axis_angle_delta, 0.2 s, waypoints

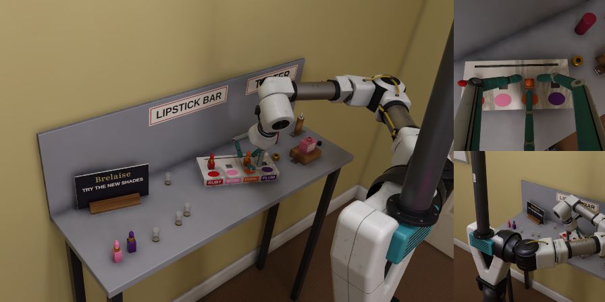R 570 -211 60, 44 -24 -87, -80 -55 -25, 34, tips 0 -24 199, 20 12 199, -20 11 199. Base. Camera -152 680 858, 56 -61 -56, -68 -73 11

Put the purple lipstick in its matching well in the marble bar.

position: -0.1 1.4 4.4; rotation: 0.10 -0.19 0.98 2.6; gripper: 3.6; thumb: 0.0 0.0 0.0; index: 0.1 0.0 0.0; middle: 0.0 0.0 0.0
base: 0.0 0.0 0.0
